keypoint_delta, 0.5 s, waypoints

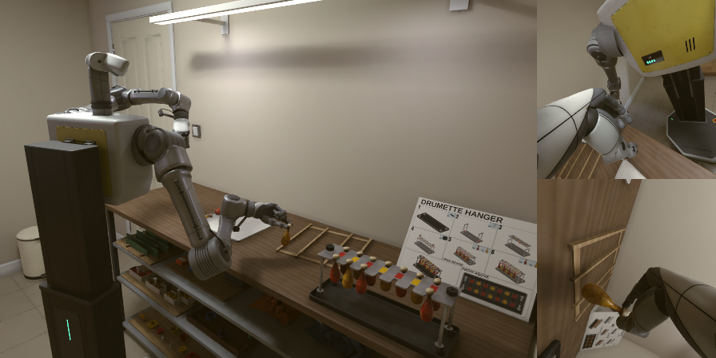R 85 540 1264, 84 29 -46, 48 2 88, 7, tips 16 34 134, 17 65 135, 7 48 68, -11 47 60. L -372 303 1455, 0 100 0, -27 0 96, 35, tips 14 -25 134, 25 -77 136, 7 -76 135, -11 -44 71. Base. Camera 691, 0 27 96, 100 -2 0

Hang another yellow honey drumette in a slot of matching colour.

R552458354419496428428496403t501509498i501493498m500499501r500500500 L500500500t500500500r500500499 B500500500
